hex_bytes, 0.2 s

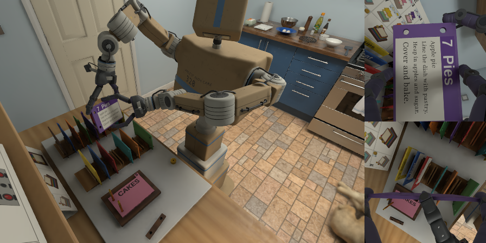R -291 471 615, -22 96 -17, 32 24 92, 126, tips 0 -86 139, 0 84 140. L -272 505 603, -97 16 -20, -22 -92 32, 98, tips 0 59 147, 0 -56 147. Base. Camera 786, 2 67 74, 100 -4 0

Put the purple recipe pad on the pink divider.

8088047EF8008008000008007C87D78008477D680080080080080080057E800800800800800800800800800
